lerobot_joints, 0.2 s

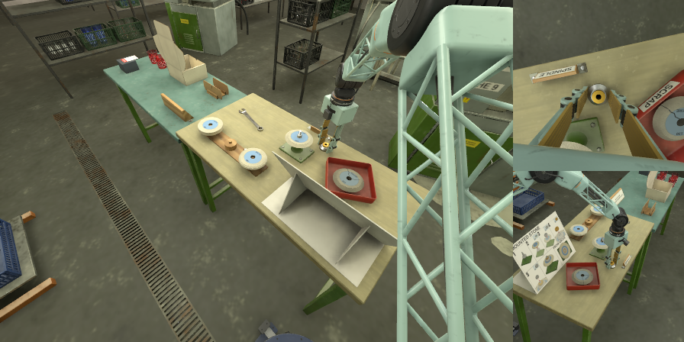R joints -36 57 74 0 49 -124, 801 560 26, 0 0 -100, -34 -94 0, 54. Torso joints 160. Camera 34 265 725, 45 45 -77, 71 -70 0
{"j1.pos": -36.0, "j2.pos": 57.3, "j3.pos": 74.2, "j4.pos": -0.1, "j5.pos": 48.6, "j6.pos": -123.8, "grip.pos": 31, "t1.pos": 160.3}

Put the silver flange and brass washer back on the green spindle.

{"j1.pos": -36.0, "j2.pos": 56.8, "j3.pos": 74.2, "j4.pos": 0.0, "j5.pos": 49.0, "j6.pos": -123.8, "grip.pos": 26, "t1.pos": 160.3}
